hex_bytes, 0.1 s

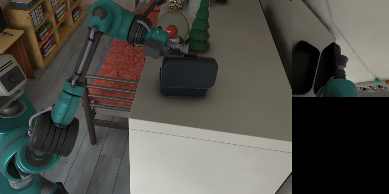R 100 302 468, 93 20 -32, 7 -92 -39, 40. Camera 1901, 2 68 73, 100 -3 0

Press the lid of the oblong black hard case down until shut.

82D7EC7E3800800800000
